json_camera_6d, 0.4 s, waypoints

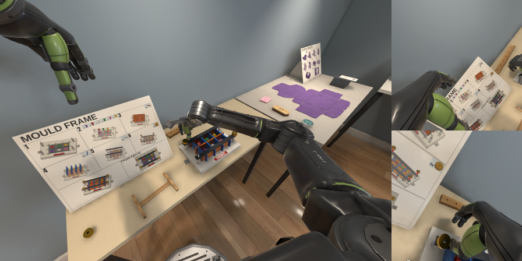R -47 25 653, 0 74 68, -44 -61 66, 31, tips 12 27 123, 24 74 125, 6 73 125, -10 41 66, -22 39 59. L -244 -97 292, 0 74 68, 29 65 -70, 96, tips 15 12 123, 21 -106 124, 4 -106 125, -13 -107 122, -28 -104 102. Base. Camera 550, 0 -74 -68
{"right": {"position": [-0.047, 0.025, 0.653], "rotation": [-0.896, 0.303, -0.325, -0.444, -0.605, 0.661], "gripper": 0.031, "thumb": [0.012, 0.027, 0.123], "index": [0.024, 0.074, 0.125], "middle": [0.006, 0.073, 0.125], "ring": [-0.010, 0.041, 0.066], "little": [-0.022, 0.039, 0.059]}, "left": {"position": [-0.244, -0.097, 0.292], "rotation": [0.956, -0.198, 0.216, 0.293, 0.646, -0.705], "gripper": 0.096, "thumb": [0.015, 0.012, 0.123], "index": [0.021, -0.106, 0.124], "middle": [0.004, -0.106, 0.125], "ring": [-0.013, -0.107, 0.122], "little": [-0.028, -0.104, 0.102]}, "base": [0.000, 0.000, 0.000]}

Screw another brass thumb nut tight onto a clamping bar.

{"right": {"position": [-0.051, 0.044, 0.635], "rotation": [-0.895, 0.303, -0.328, -0.446, -0.602, 0.662], "gripper": 0.045, "thumb": [0.017, 0.014, 0.125], "index": [0.024, 0.074, 0.125], "middle": [0.006, 0.074, 0.125], "ring": [-0.010, 0.041, 0.066], "little": [-0.021, 0.039, 0.060]}, "left": {"position": [-0.245, -0.097, 0.292], "rotation": [0.956, -0.199, 0.216, 0.293, 0.647, -0.704], "gripper": 0.096, "thumb": [0.015, 0.012, 0.123], "index": [0.021, -0.106, 0.124], "middle": [0.004, -0.106, 0.125], "ring": [-0.013, -0.107, 0.122], "little": [-0.028, -0.104, 0.102]}, "base": [0.000, 0.000, 0.001]}
